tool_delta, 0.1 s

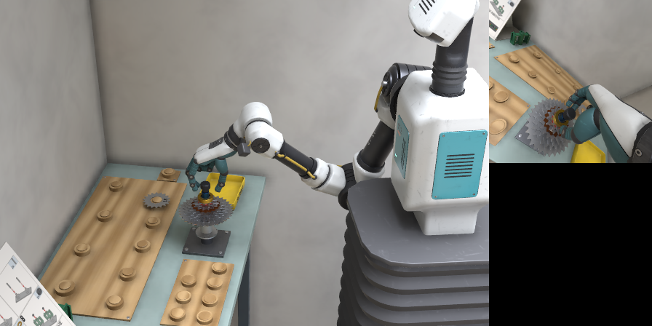R -92 1032 1585, -9 100 1, -99 -9 8, 40, tips 15 20 125, 23 76 126, 6 73 125, -10 41 66, -22 39 60. Base. Camera 1208, 0 52 85, 100 0 0

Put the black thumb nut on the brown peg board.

R500506498509499515497t500502499i500496499m500498499r500500500l500500500 B500500500
